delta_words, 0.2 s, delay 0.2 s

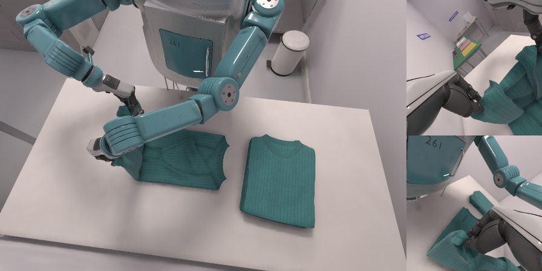R -247 586 376, 0 100 0, 98 0 -19, 0, tips 14 33 125, 21 47 125, 2 47 125. L -268 584 186, 0 100 -1, 100 0 -6, 0, tips 16 -34 125, 22 -50 126, 2 -48 125. Base. Camera 860, 1 92 40, 100 -1 0

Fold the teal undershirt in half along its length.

R right 18 down 4 near 2 tipaway 0t504533486i497481490m503491494 L right 18 down 4 near 2 tipleft 1 close 1t503464484i496522489m503510494 B500500500
